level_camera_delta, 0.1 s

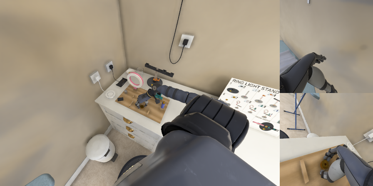R 20 679 431, 0 100 0, -99 0 -16, 37, tips 15 21 124, 24 72 125, 7 73 125, -10 40 66, -21 39 59. L -625 275 -131, -35 61 70, 89 0 45, 96, tips 15 12 123, 21 -106 124, 4 -106 125, -13 -107 122, -28 -104 102. Base. Head -42 49. Camera 704, 0 76 65, 100 0 0

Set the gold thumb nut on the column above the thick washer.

R500500500500500500494t500504500i500495500m500495500r500500500l499500500 L500500500t500500500 B500500500
